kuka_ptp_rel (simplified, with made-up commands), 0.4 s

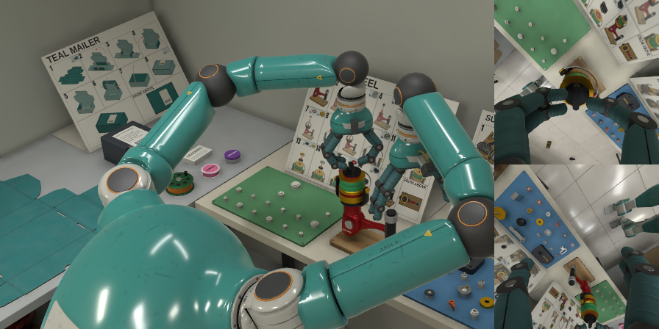R joints 133 67 -69 99 113 -106 -89, 482 -156 254, 1 0 -100, -90 43 0, 126, tips 0 -75 146, 12 74 147, -12 74 147. L joints 133 50 -79 78 -72 98 23, 563 83 199, 0 0 -100, 81 -58 0, 24, tips 0 21 130, 12 -19 130, -12 -20 131. Torso joints 355. Base. Camera -536 -1011 1153, 51 69 -52, 77 -63 -8

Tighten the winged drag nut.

L: PTP_REL {A1 -0.92, A2 0.14, A3 -0.24, A4 0.93, A5 -0.51, A6 -1.01, A7 0.63}
L: GRIP(23.8)
